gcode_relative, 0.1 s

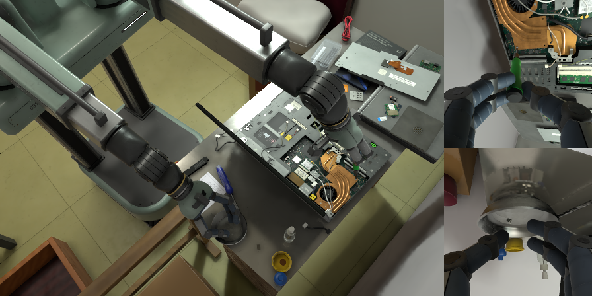R 681 -124 37, 70 10 -71, -15 99 -1, 20, tips 0 -19 146, 12 18 147, -12 18 147. L 831 169 133, 37 25 -89, -88 41 -25, 6, tips 0 11 145, 12 -11 146, -12 -14 146. Camera 864 -259 828, -36 32 -87, 78 62 -10

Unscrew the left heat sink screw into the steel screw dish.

T1 G91 G1 X0.0 Y0.1 Z0.0
T2 G91 G1 X-0.2 Y1.0 Z1.0 A1.4 B0.1 C-5.7 S0.0
